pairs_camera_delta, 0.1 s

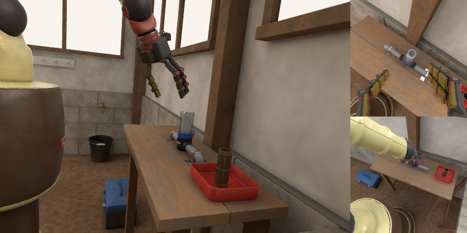R -17 -81 776, 33 82 46, 80 1 -59, 100. Camera 270, 10 -98 -17

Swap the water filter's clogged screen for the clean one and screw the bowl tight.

position x=+2 y=+1 z=+1 rotation rx=-0.1 ry=-0.1 rz=+0.2
